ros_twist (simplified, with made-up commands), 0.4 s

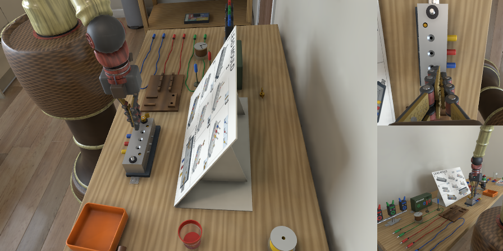R 448 -362 84, 0 1 -100, -99 -16 0, 0. Camera 788 -916 672, -22 67 -71, 97 21 -10

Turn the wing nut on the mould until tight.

twist: {linear: {x: -0.020, y: 0.131, z: 0.002}, angular: {x: 0.00, y: 0.00, z: 0.00}}
gripper: {position: 0.000}
